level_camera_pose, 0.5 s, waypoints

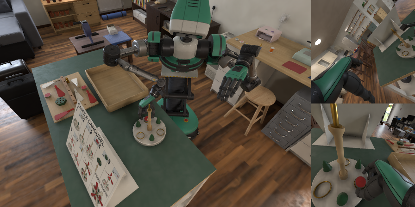R -33 785 598, 9 91 -41, -98 0 -22, 32, tips 15 15 124, 15 79 125, 6 43 74, -10 40 66, -22 39 59. L 330 525 537, -9 90 -42, 70 35 62, 96, tips 15 12 123, 21 -106 124, 4 -106 125, -13 -107 122, -28 -104 102. Base. Camera 834, 2 74 67, 100 -2 0
R492696399509591459402500478032t500500500i500500500m500500500r500500500l500500500 L583631384491590458570535562096t500500500i500500500m500500500r500500500l500500500 B500500500

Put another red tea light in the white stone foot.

R476684395495592462405483472032m500500499l501500499
